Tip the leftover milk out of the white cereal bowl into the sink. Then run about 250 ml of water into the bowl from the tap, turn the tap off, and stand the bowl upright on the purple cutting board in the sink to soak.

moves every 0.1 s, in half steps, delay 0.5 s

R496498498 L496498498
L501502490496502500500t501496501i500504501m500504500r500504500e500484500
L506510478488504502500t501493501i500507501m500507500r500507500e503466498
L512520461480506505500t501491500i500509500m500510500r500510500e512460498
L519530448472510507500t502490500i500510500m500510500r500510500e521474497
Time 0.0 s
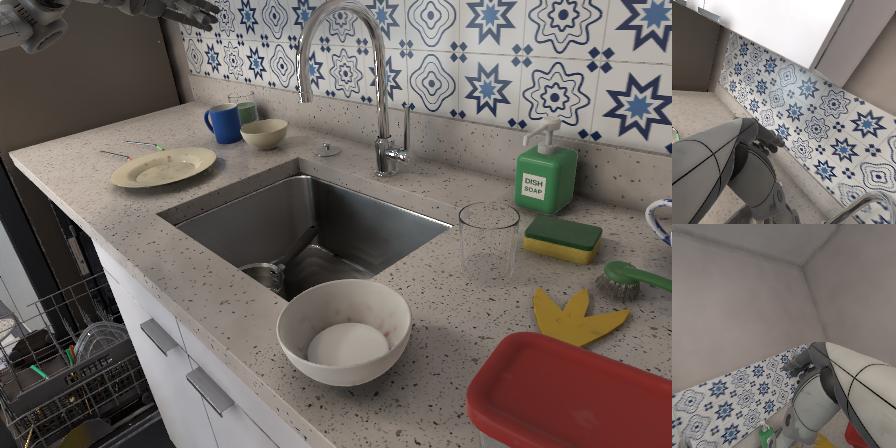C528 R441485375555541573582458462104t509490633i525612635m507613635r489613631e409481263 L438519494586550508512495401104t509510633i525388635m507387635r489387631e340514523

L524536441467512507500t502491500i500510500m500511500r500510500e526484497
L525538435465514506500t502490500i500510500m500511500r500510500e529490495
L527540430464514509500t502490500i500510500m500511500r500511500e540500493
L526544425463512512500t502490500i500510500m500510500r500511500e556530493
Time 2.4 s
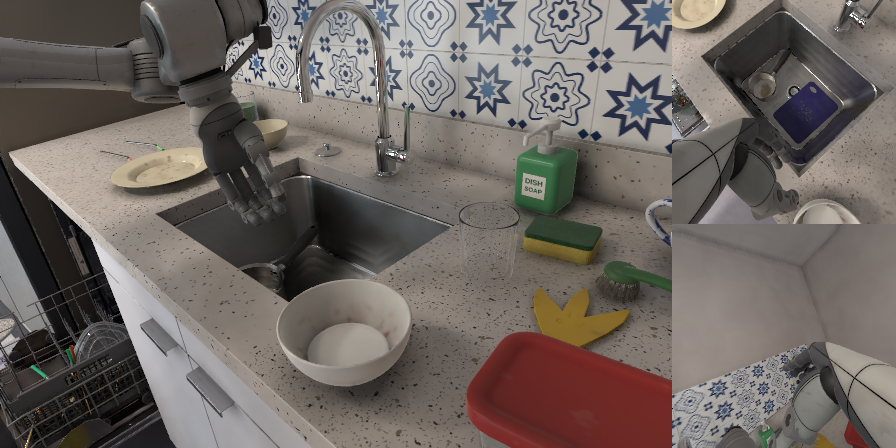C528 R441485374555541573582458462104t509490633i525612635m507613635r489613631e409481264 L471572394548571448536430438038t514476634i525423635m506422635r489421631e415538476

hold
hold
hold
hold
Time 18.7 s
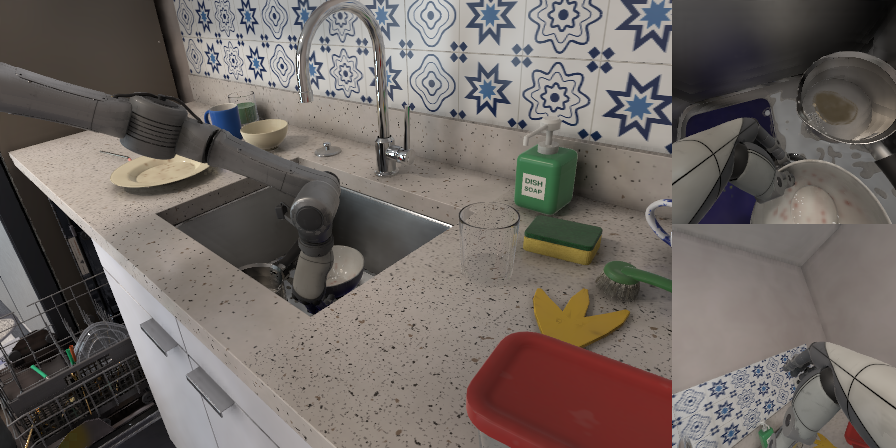C528 R441485375554541573582458462104t509490633i525612635m507613635r489613631e409481264 L473656462519578559540439568000t518455633i523441635m506441634r489447630e407561471

L498498497t493468483
Lt493468483
L497498499t495483493i499511495m500504498r500501499
L497498499t500499500i500500501m500501500r500501500
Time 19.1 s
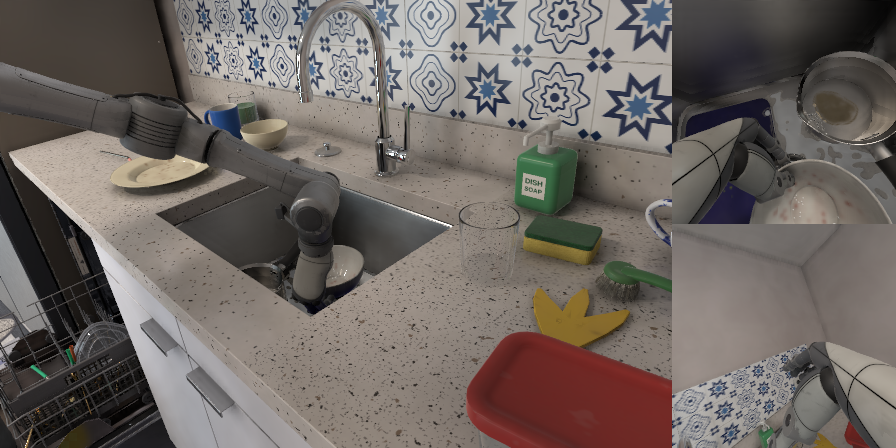C528 R441485374554541573582458462104t509490633i525612635m507613635r489613631e409481264 L473656462519578559540439568000t518455633i523441635m506441634r489447630e407561471

Lt500501500i500499500m500499500r500499500
hold
Lt500499499i500499499m500498500r500498500
Lt500499499i500498500r500498500
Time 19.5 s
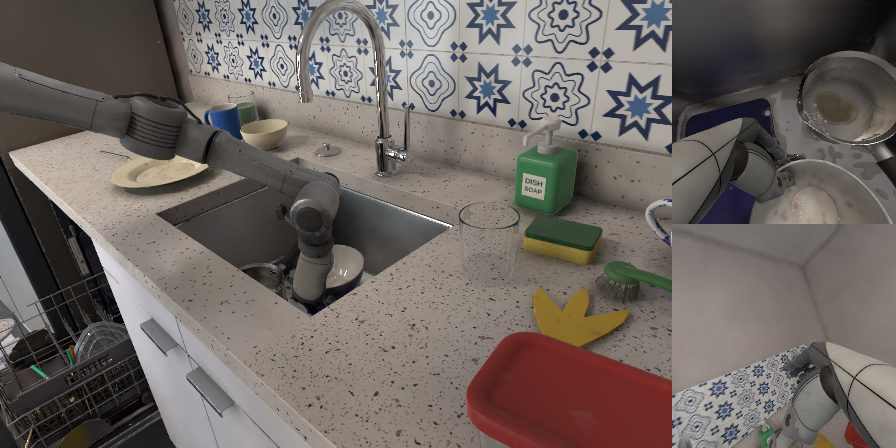C528 R441485375554541573582458462104t509490633i525612635m507613635r489613631e409481264 L473656462519578560540438568000t518455633i523441635m506441634r489447630e407561471

Lt500503499i500495500m500495500r500494500
Lt499509500i500491501m500491501r500491500
Lt498513500i501488501m500488501r500486501
Lt498514501i501488501m500488501r500483501
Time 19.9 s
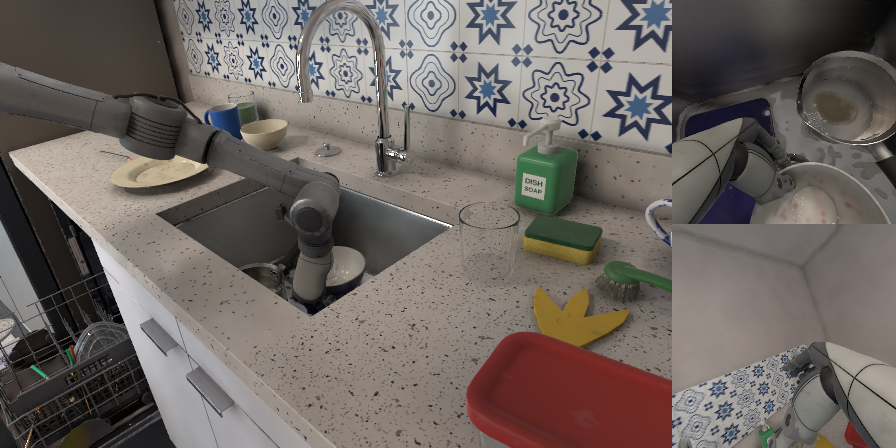C528 R441485375554541573582458462104t509490633i525612635m507613635r489613631e409481264 L473656462519578560540438568003t517459634i524440635m506440634r489446630e407561471

Lt499508500i501493500m500493500
Lt500502500
hold
hold
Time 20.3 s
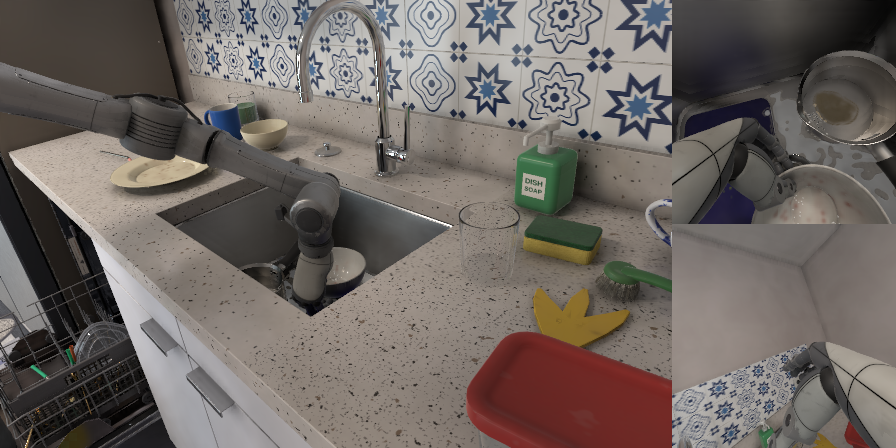C528 R441485375554541573582458462104t509490633i525612635m507613635r489613631e409481264 L473656462519578560540438568017t516466633i524432635m506432635r489438630e407561471

L497486495
L493466488
L493448479501504502500
L498438471502512503500
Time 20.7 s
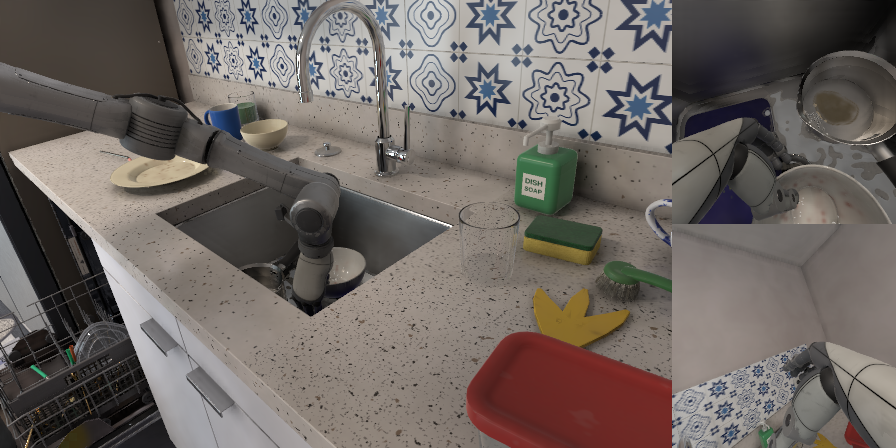C528 R441485374554541573582458462104t509490633i525612635m507613635r489613631e409481264 L473656462519578560540438568036t514475634i525423635m506423635r489423631e407561471

L503444469501522506500
L508460473503530510500
L510474478504536511500e523496471
L513478479504538511500
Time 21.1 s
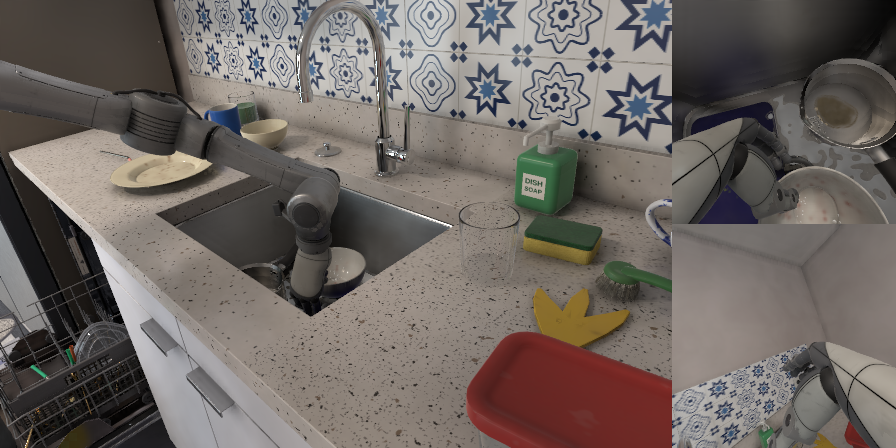C528 R441486375554541573582458462104t509490633i525612635m507613635r489613631e409481264 L472652460519578560541438567035t514475634i525423635m506423635r489423631e407559473

L513478479505536509500
L513476479505536509500
L511478480506536510500
L511478480506536510500
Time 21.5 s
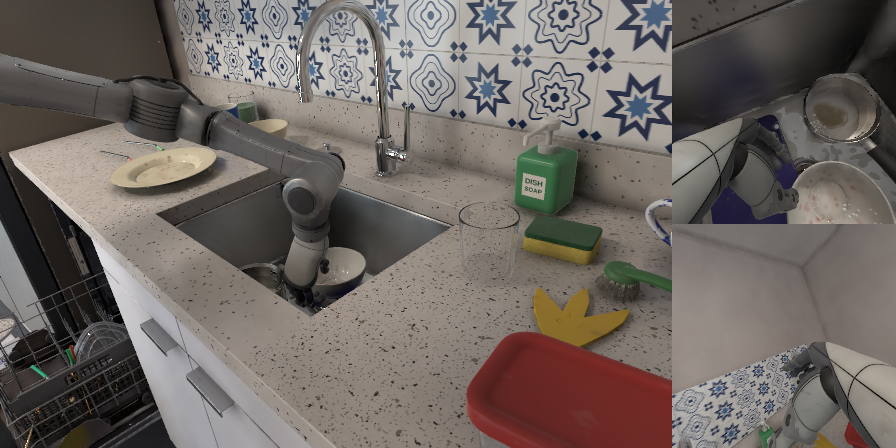C528 R441485374554541573582458462104t509490633i525612635m507613635r489613631e409481264 L474642454527578557556440557035t514475634i525423635m506423635r489423631e409554474

L511478480503536510500
L511478480503536510500
L513478479505536509500
L514478480505536509500
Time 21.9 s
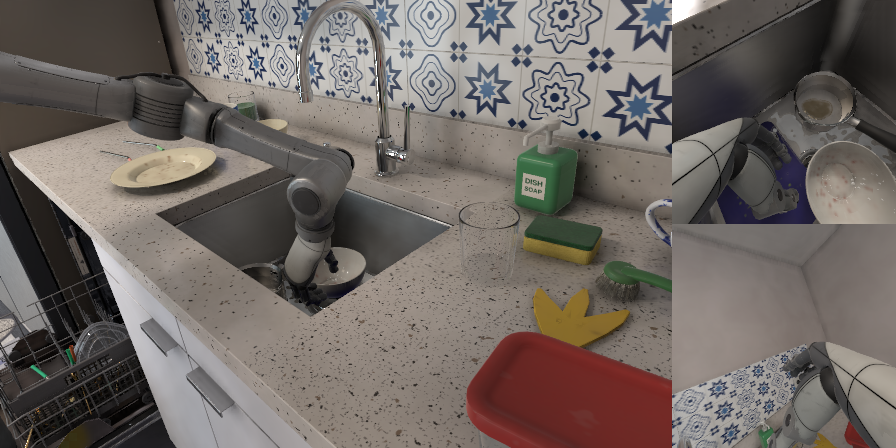C528 R441485374554541573582458462104t509490633i525612635m507613635r489613631e409481264 L478638450536579550574443536035t514475634i525423635m506423635r489423631e413552470

L512478481505536509500
L512478481505536509500
L511478480504536511500
L513478479504536511500
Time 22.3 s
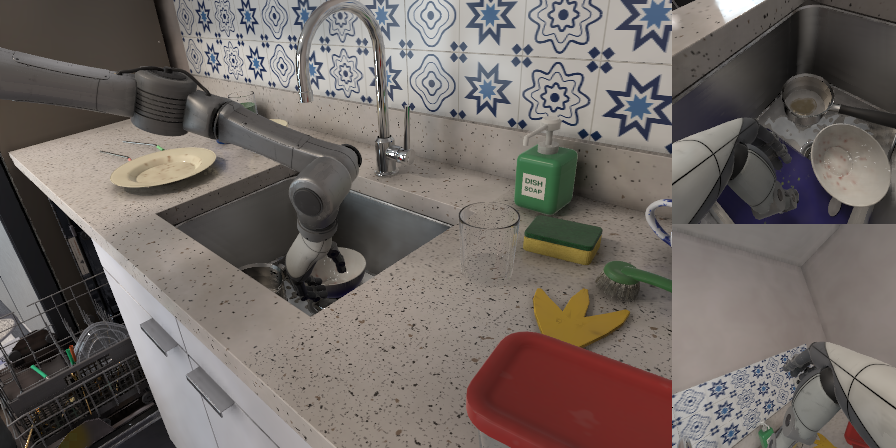C528 R441485374554541573582458462104t509490633i525612635m507613635r489613631e409481264 L481634445543580541585448512035t514475634i525423635m506423635r489423631e417549466

L514478480505536509500
L515476482505536509500
L512478481505536509500
L514478480503536510500
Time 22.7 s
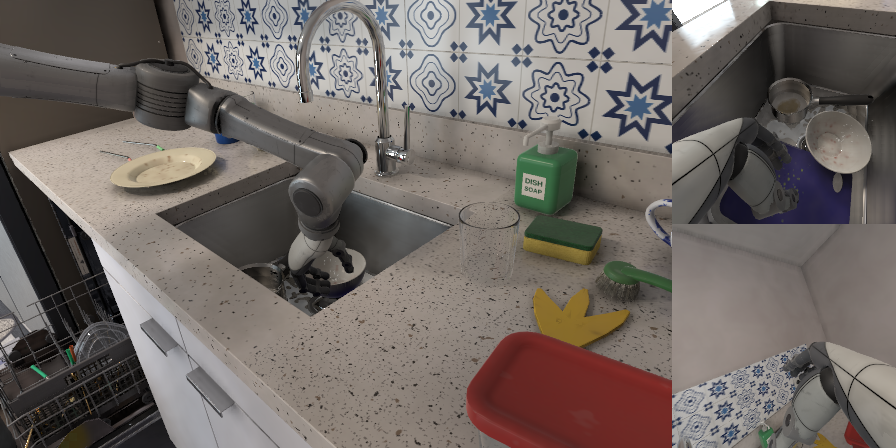C528 R441485374554541573582458462104t509490633i525612635m507613635r489613631e409481264 L485629441547582531588455486035t514475634i525423635m506423635r489423631e420545462

L515478482503536510500
L514476485505536509500
L515474489506536510500
L517474497509536511500
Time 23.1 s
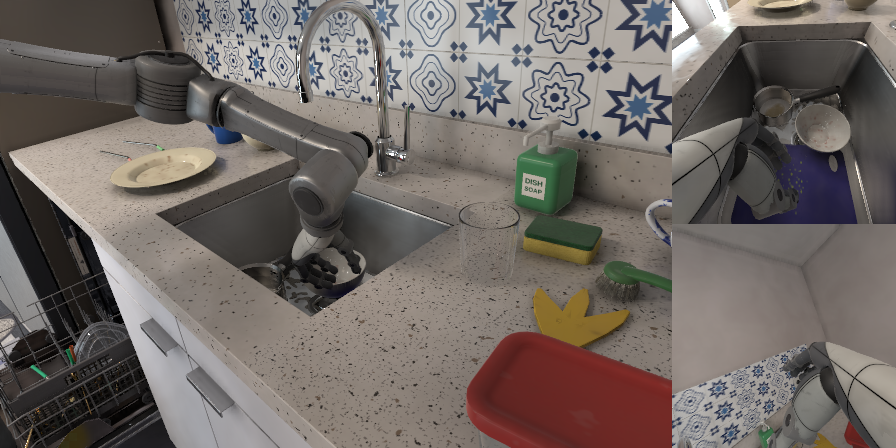C528 R441485374554541573582458462104t509490633i525612635m507613635r489613631e409481264 L488625436548585521584463460035t514475634i525423635m506423635r489423631e422542458

L520472503509536511500
L520470507510534513500
L521468513511534512500
L522468518512534514500
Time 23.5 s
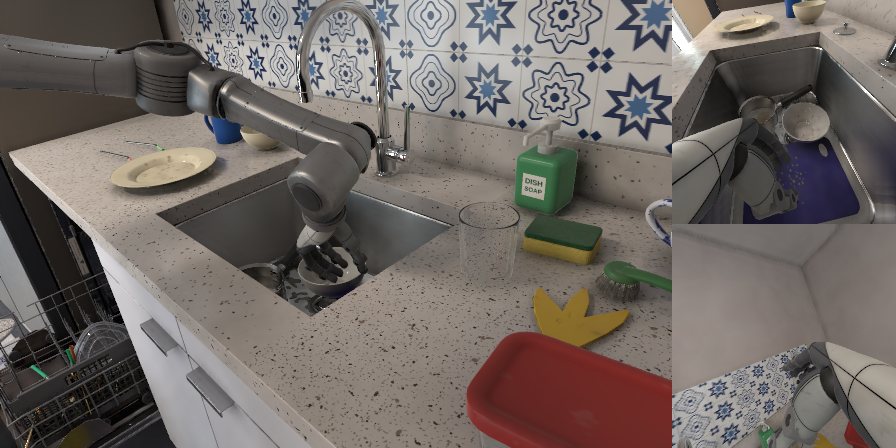C528 R441485374554541573582458462104t509490633i525612635m507613635r489613631e409481264 L492621432546588510572470437035t514475634i525423635m506423635r489423631e424538456

L523466524514532513500
L523464528514532513500
L523464533515532514500
L523464533517532513500
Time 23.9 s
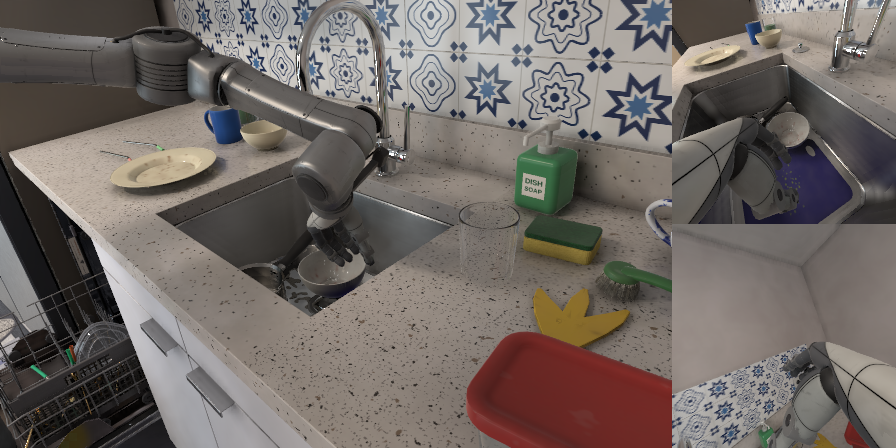C528 R441485374554541573582458462104t509490633i525612635m507613635r489613631e409481264 L497615433539592505554481418035t514475634i525423635m506423635r489423631e426533454

L523464533517530513500
L524464535517530513500
L523462533517532513500
L522462534517532513500
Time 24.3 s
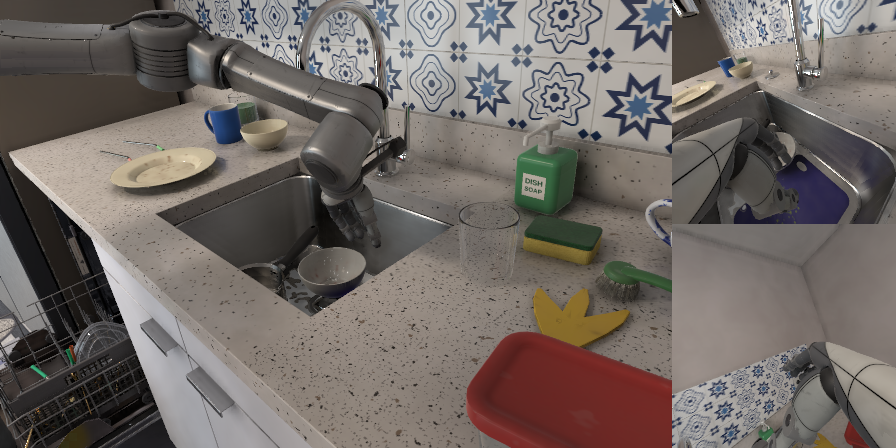C528 R441485374554541573582458462104t509490633i525612635m507613635r489613631e409481264 L502608439530595505533495406035t514475634i525423635m506423635r489423631e428527453

L521462532515530514500
L521464532516528516500
L520462530519528517500
L519464529519530517500
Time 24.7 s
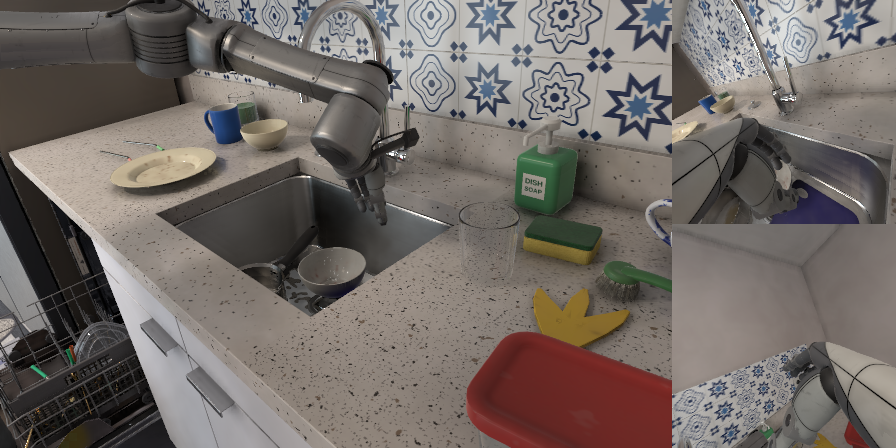C528 R441485374554541573582458462104t509490633i525612635m507613635r489613631e409481264 L507601447521597511509510401035t514475634i525423635m506423635r489423631e428522453

L518462527517528518500
L518462527517526518500
L517464525517528518500
L515464526520528519500
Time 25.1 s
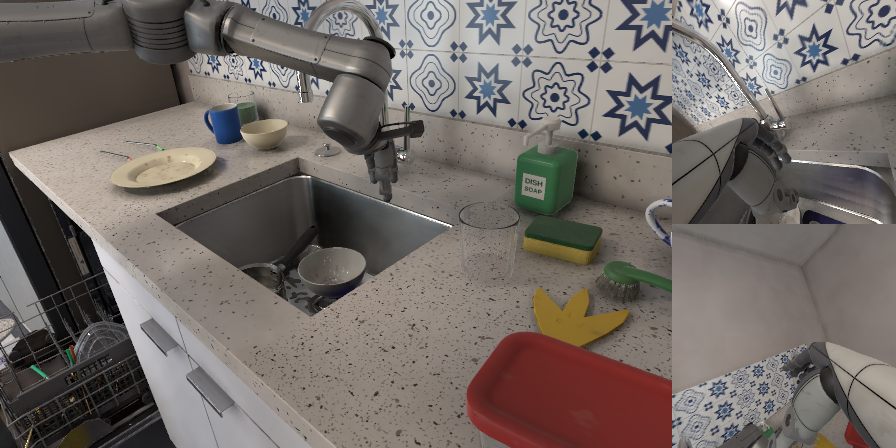C528 R441485374554541573582458462104t509490633i525612635m507613635r489613631e409481264 L512593454512597520484521404035t514475634i525423635m506423635r489423631e429516454

L515464526520526519500
L514464524518526520500
L514462524518526520500
L512462525520526519500
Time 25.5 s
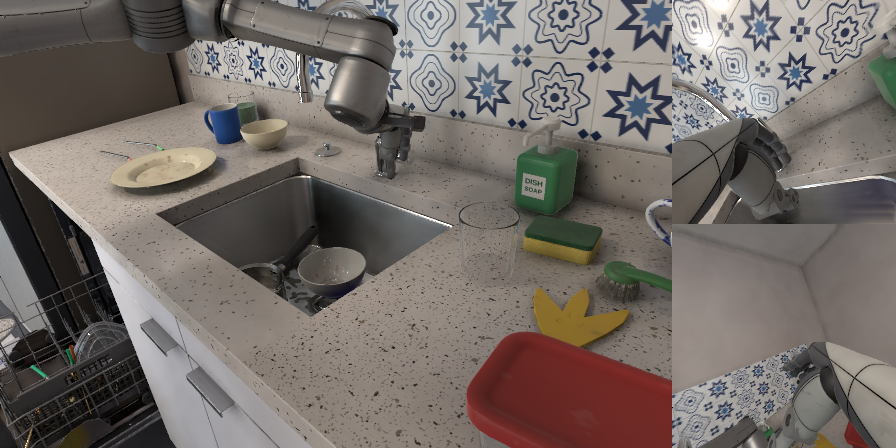C528 R441485374554541573582458462104t509490633i525612635m507613635r489613631e409481264 L517585461503595531460530413035t514475634i525423635m506423635r489423631e429512454

L512464525520526519500
L514464524518526520500
L514464524518526520500
L512466525520526519500
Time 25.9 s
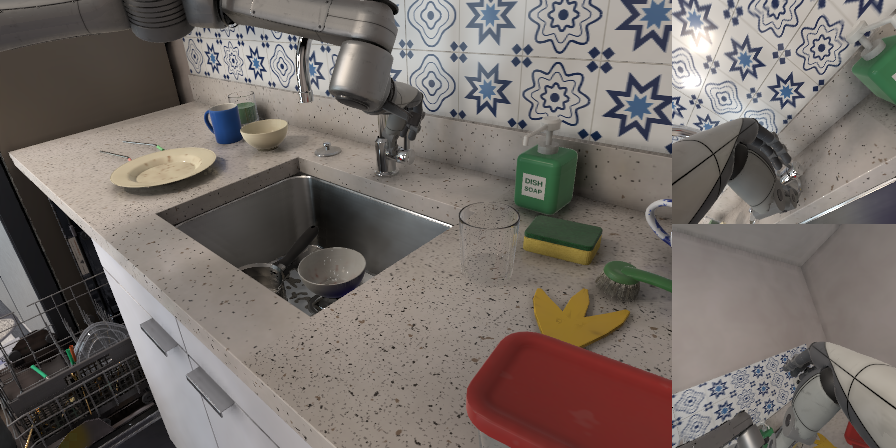C528 R441485374554541573582458462104t509490633i525612635m507613635r489613631e409481264 L520578467496590544439533428035t514475634i525423635m506423635r489423631e429508454

L510468522516524516500
L507474517511518512500
L501484511508512507500
L498492505504506502500
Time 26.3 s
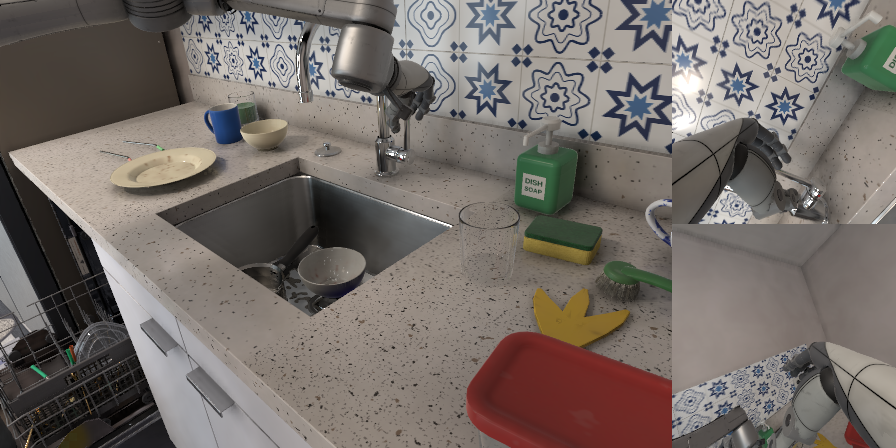C528 R441485374554541573582458462104t509490633i525612635m507613635r489613631e409481264 L524570474493581558421531447035t514475634i525423635m506423635r489423631e428504455

hold
hold
hold
L493510508
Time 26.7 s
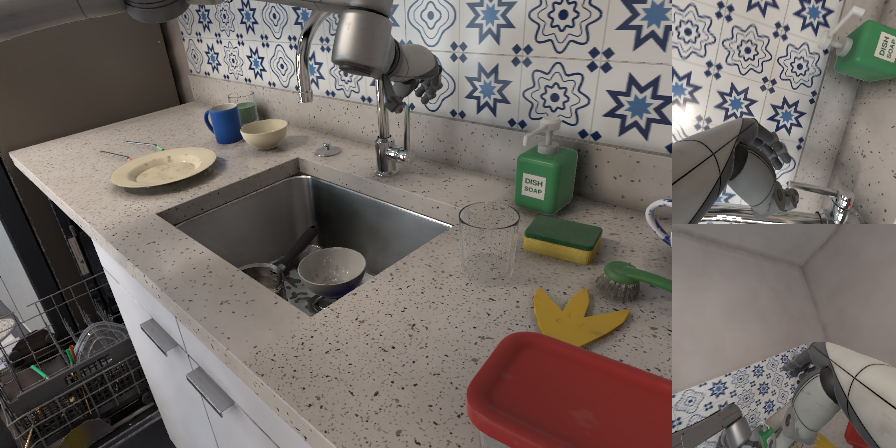C528 R441485374554541573582458462104t509490633i525612635m507613635r489613631e409481264 L527564479494573568411527463035t514475634i525423635m506423635r489423631e427501457

L493522520
L493530529
L494532531
L493528529
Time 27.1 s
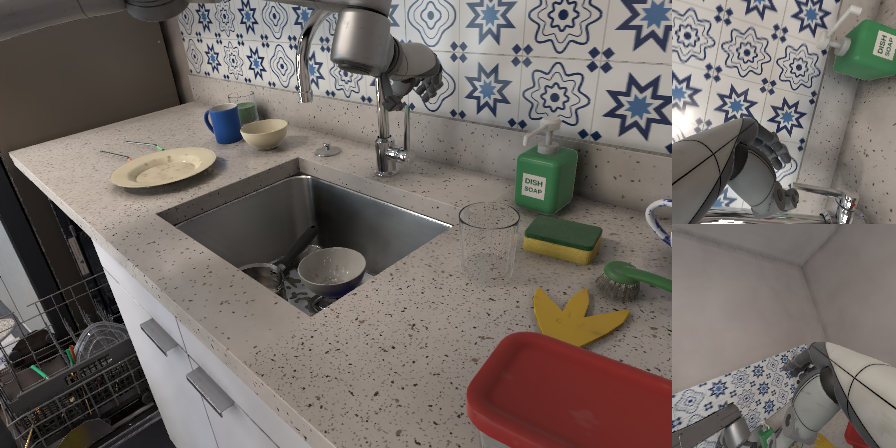C528 R441485374554541573582458462104t509490633i525612635m507613635r489613631e409481264 L527564479495573568410526465035t514475634i525423635m506423635r489423631e427501458

L493522520
L494508510
hold
L496498498
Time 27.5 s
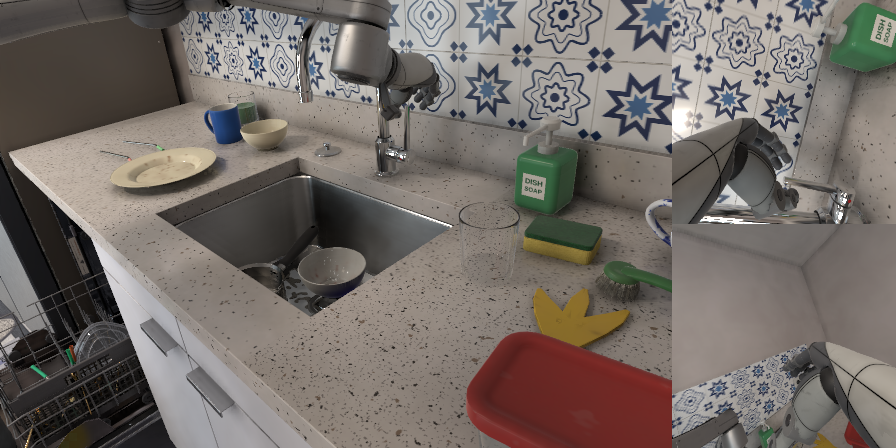C528 R441485374554541573582458462104t509490633i525612635m507613635r489613631e409481264 L526569484495573568410526465035t514475634i525423635m506423635r489423631e426503459

hold
hold
hold
Lt500498500i500503500m501503500r500503500
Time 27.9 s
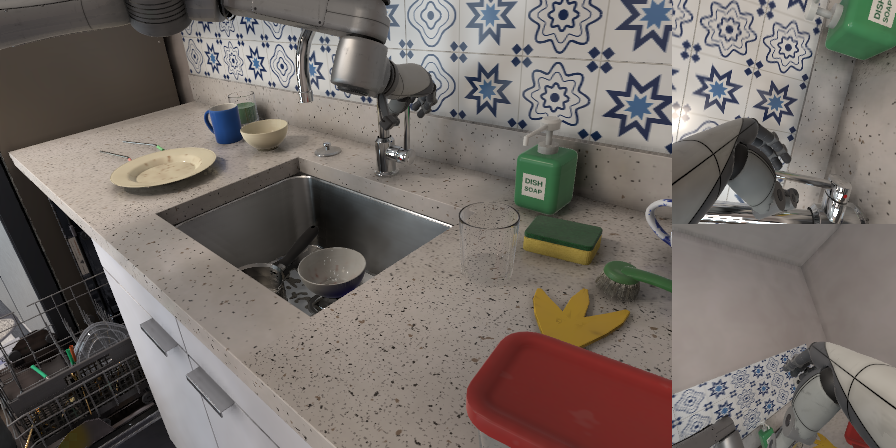C528 R441485375554541573582458462104t509490633i525612635m507613635r489613631e409481264 L526573488495573568410526465035t514475634i525423635m506423635r489423631e426506461

Lt501496500i500504500m501504500r500504500
Li500504500m500504500r500504501
Lt500497500i500504500m500504500r500504500
Lt500498500i500504500m500504500r500505500
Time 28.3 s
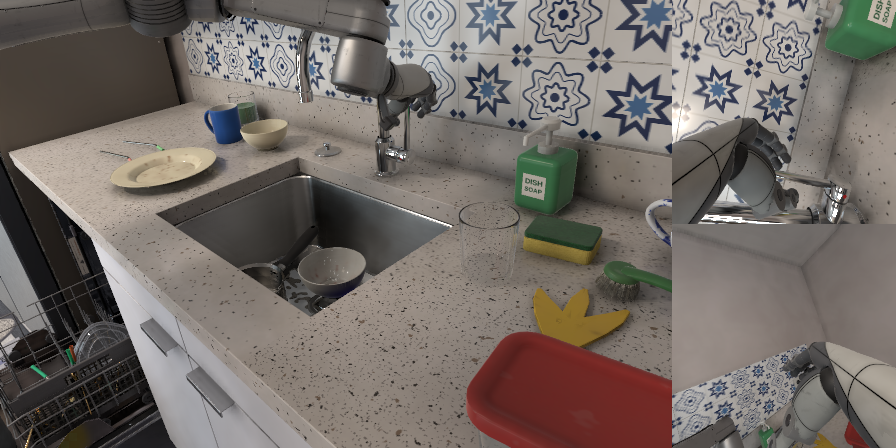C528 R441485374554541573582458462104t509490633i525612635m507613635r489613631e409481264 L526574488495573568410526465035t514475634i525423635m506423635r489423631e426507461

Lt500498500i500504500m500504500r500505500
Lt500497500i500505500m500504500r500505500
Li500505500m500504500r500505500
Lt500497500i500505500m500504500r500505500
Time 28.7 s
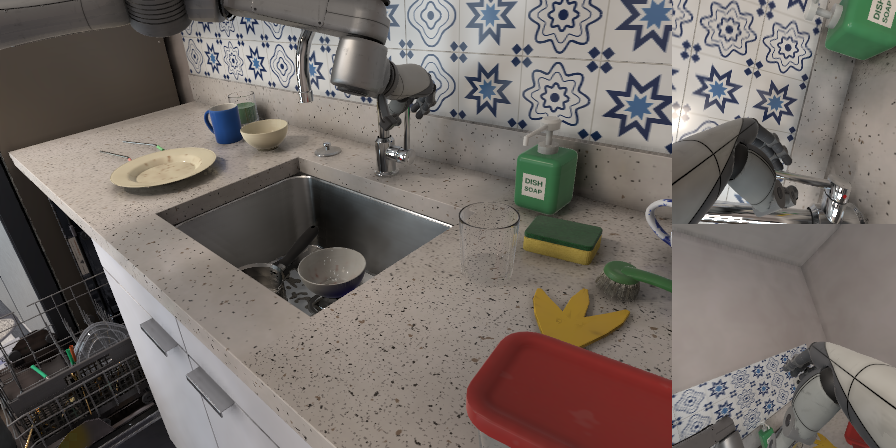C528 R441485374554541573582458462104t509490633i525612635m507613635r489613631e409481264 L526574488495573568410526465027t515471634i525427635m507427635r489427631e426506461

Lt500497500i500505500m500504500r500505500
Lt500497500i500505500m500504500r500505500
Lt500497500i500505500m500505500r500505500
Lt501496500i500505500m500505500r500505500
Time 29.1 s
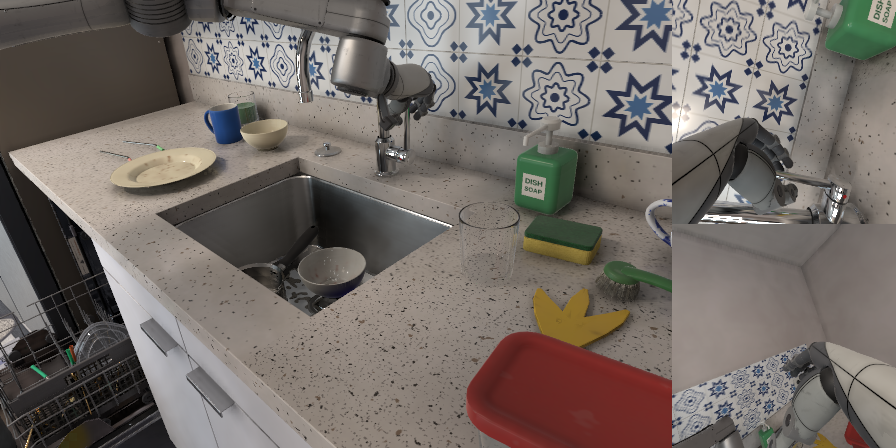C528 R441485374554541573582458462104t509490633i525612635m507613635r489613631e409481264 L526574488495573568410526465019t515469634i525433635m507433635r489434631e426506461

Lt500501500i500505500m500505500
Li500501499m500505500
Lt500495499i499503499m500500499r500503500
Lt501490498i498505498m500499499
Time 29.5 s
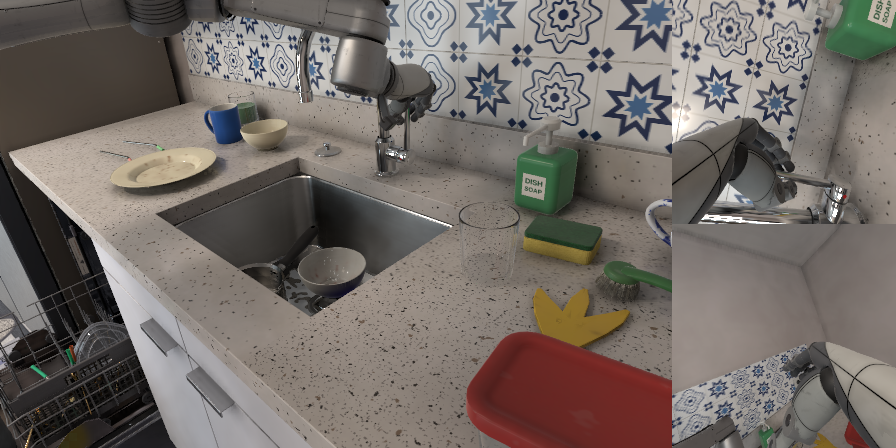C528 R441485374554541573582458462104t509490633i525612635m507613635r489613631e409481264 L526574488495573568410526465011t516466634i525439636m507438635r489440631e426506461

Lt500494499i499504499m500498500
Lt500496499
Lt500496499
Lt500495499
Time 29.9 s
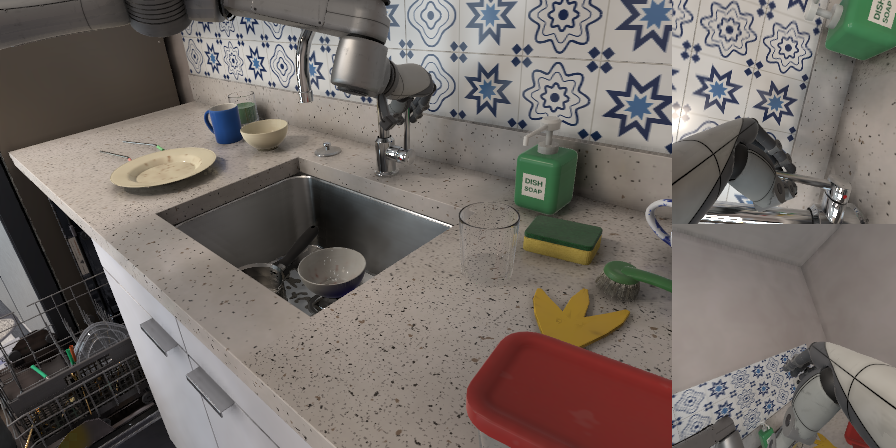C528 R441485374554541573582458462104t509490633i525612635m507613635r489613631e409481264 L526574488495573568410526465007t516466634i525442636m507444635r489444631e426506461

Lt500495499i499504498
Lt500494499
L493496495502500499500t500493498i499506498m500502499r500502500
L484498488506500494500t500493498
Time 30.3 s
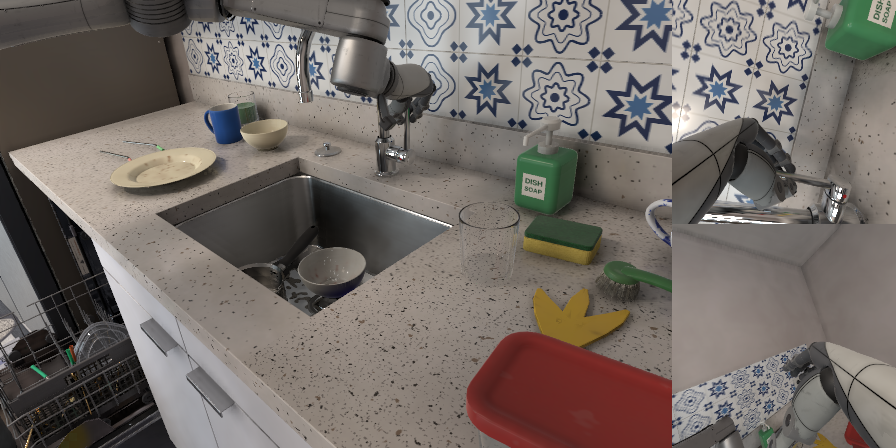C528 R441485374554541573582458462104t509490633i525612635m507613635r489613631e409481264 L526574488495573568410526465006t516464634i525442636m507442635r489447631e426506461

L478500482508500491500t500494499m500501500
L476500479508500491500t500495499i498511497m500502500
L475502477508500491500t499494498i498512496m500502499
L476506479509500492500t499494498i497513495m500503498
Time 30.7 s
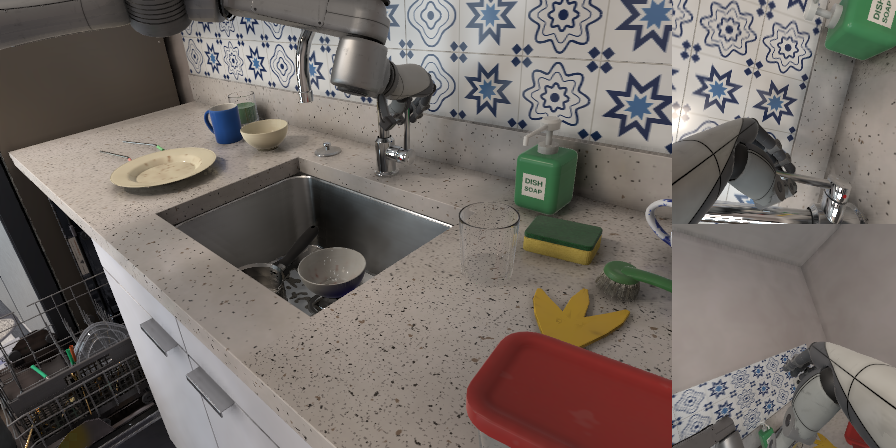C528 R441485374554541573582458462104t509490633i525612635m507613635r489613631e409481264 L526574488495573568410526465006t516464634i525442636m507442635r489447631e426506461

L481506483508500493500t499493498
Lt499493498i497511496
Lt499492498
Lt499492498
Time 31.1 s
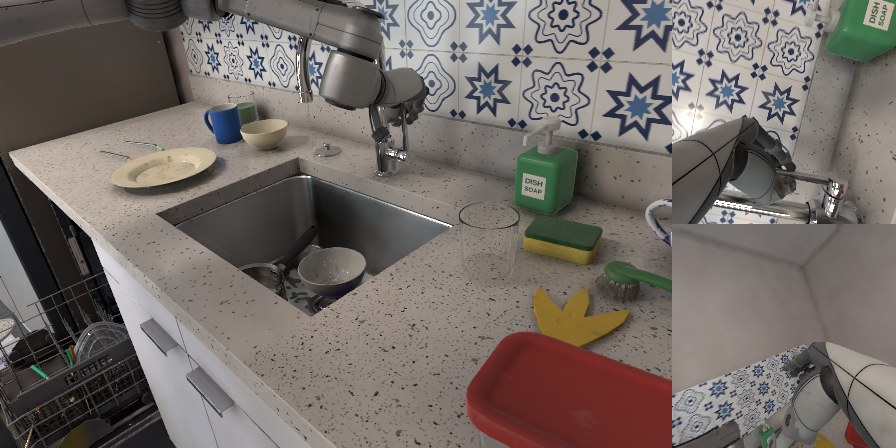C528 R441486375554541573582458462104t509490633i525612635m507613635r489613631e409481264 L523574486500569572412534467004t517461634i526439637m507442635r489449631e425504462

Lt499493498i498512496
Lt499493498
Lt499493497
Lt499493497i497512495
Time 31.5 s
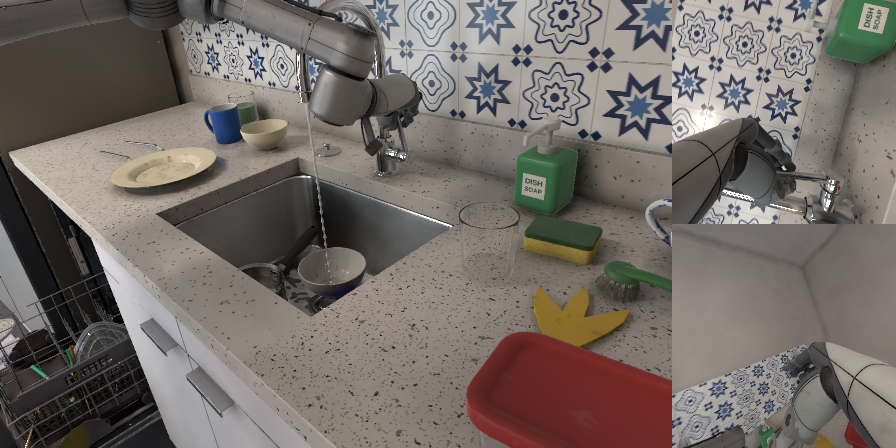C528 R441485375554541573582458462104t509490633i525612635m507613635r489613631e409481264 L521575484503566575414540469003t517461634i526439637m507444634r489449631e425504462

Lt499493498m499501500
Lt499493498
Lt499493498m500501500
Lt499493498
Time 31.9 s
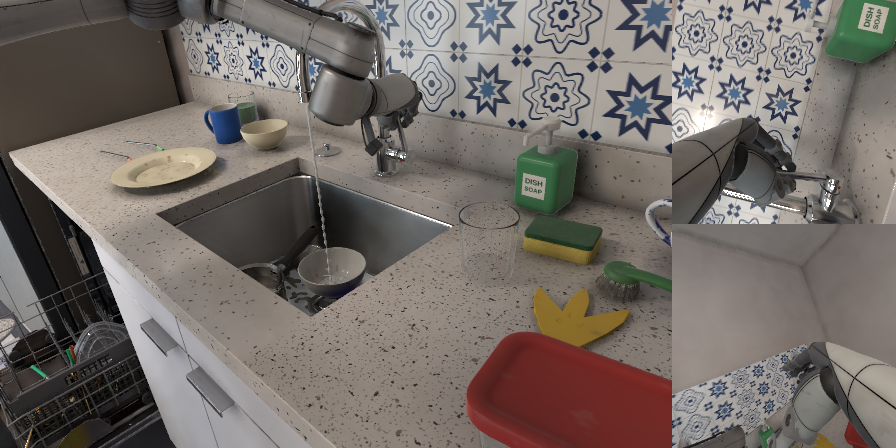C528 R441485374554541573582458462104t509490633i525612635m507613635r489613631e409481264 L521575484503566575414540469003t517461634i527440637m507443634r489449631e425504462

Lt499493498
Lt499493498
Lt499493498
Lt499493498
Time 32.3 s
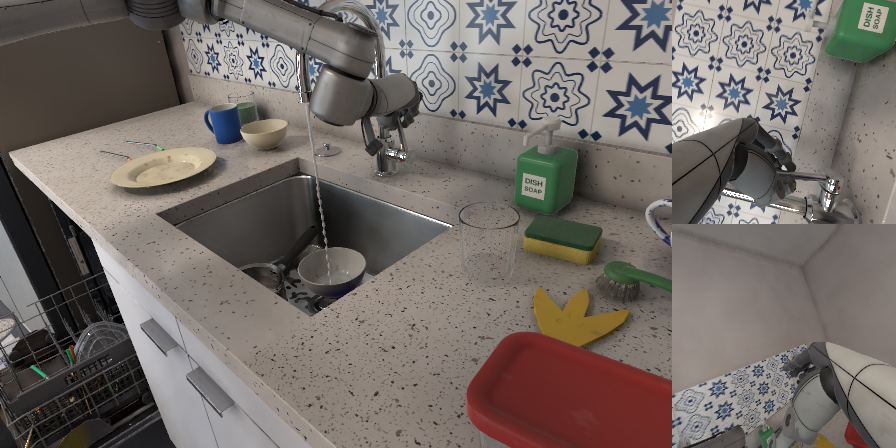C528 R441486375554541573582458462104t509490633i525612635m507613635r489613631e409481264 L521575484503566575414540469003t517461634i526440636m506444635r489449631e425504462

Lt499493498i497512496
Lt499493498
Lt499493498i496513495
Lt499493498
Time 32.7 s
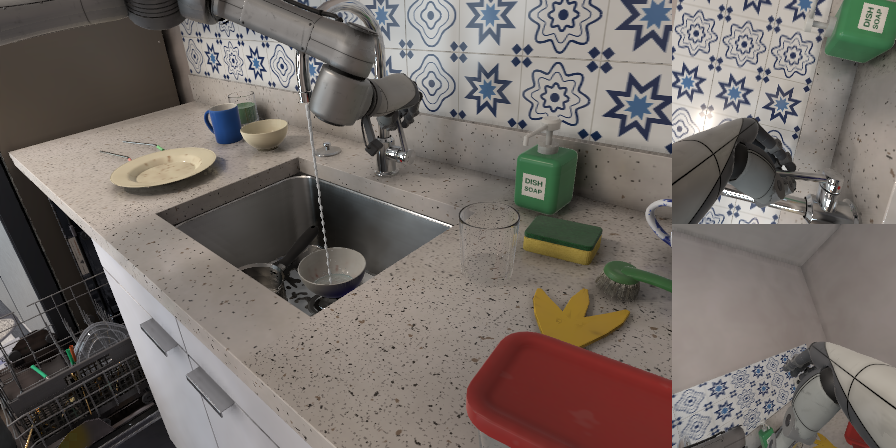C528 R441485375554541573582458462104t509490633i525612635m507613635r489613631e409481264 L521575484503566575414540469003t517461634i526440636m507444635r489449631e425504462

Lt499493498
Lt499493498i498512496
L493498495t498493498
Lt498493498
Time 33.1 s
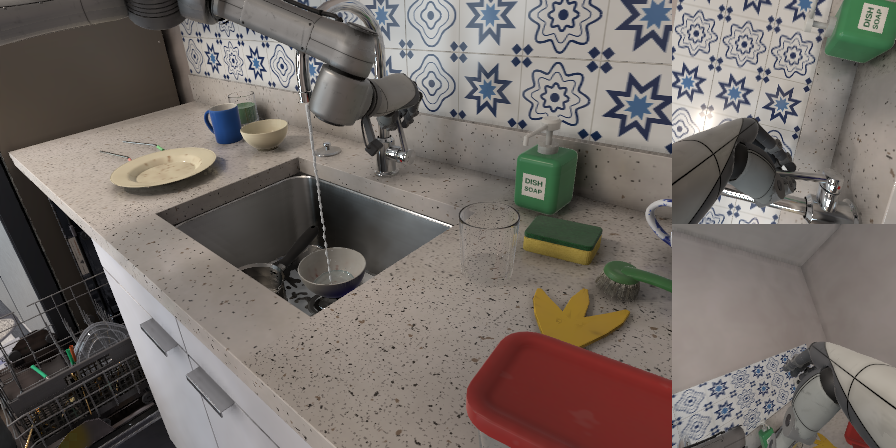C528 R441485374554541573582458462104t509490633i525612635m507613635r489613631e409481264 L521575484503566575414540469003t517461634i526440637m507444635r489449631e425504462

Lt498493498
Lt498493498
Lt498493498i497513495
Lt498494498
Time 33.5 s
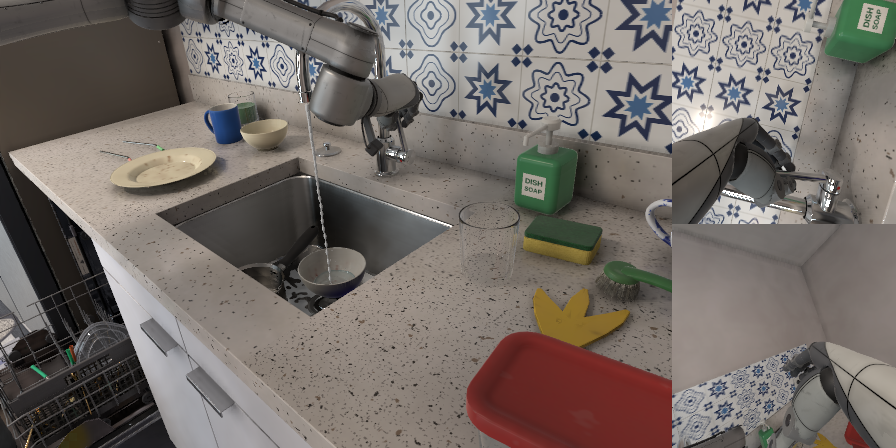C528 R441486374554541573582458462104t509490633i525612635m507613635r489613631e409481264 L521575483503566575414539469003t517461634i525439637m507443635r489449631e425504462

Lt498494498
Lt498494498
Lt498493498
Lt498493498
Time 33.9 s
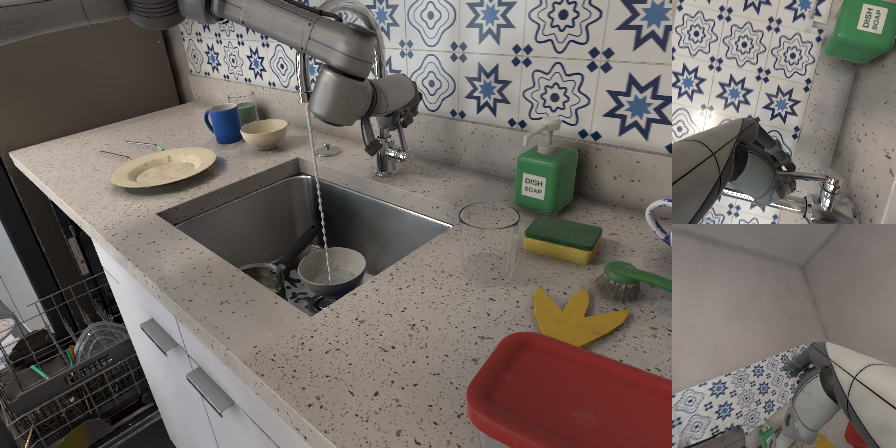C528 R441485375554541573582458462104t509490633i525612635m507613635r489613631e409481264 L520575483503566575414540469003t517461634i526439637m507443635r489449631e425504462

Lt498493498
Lt497493498
Lt497494498
Lt497494498
